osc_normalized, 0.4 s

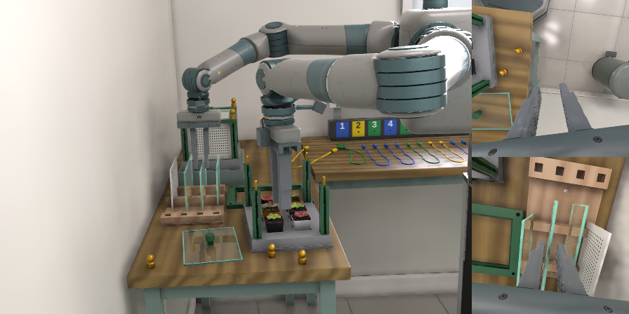R 704 -124 133, 2 0 -100, 99 14 2, 20. L 422 388 194, 0 -1 -100, -38 93 -1, 33. Base. Camera 334 1522 586, 15 -96 -25, -99 -14 -5

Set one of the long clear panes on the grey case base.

[0.000, 0.003, -0.061, 0.000, 0.000, 0.000, 0.69, 0.000, 0.000, 0.000, 0.000, 0.000, 0.000, 0.49, 0.000, 0.000, 0.000]
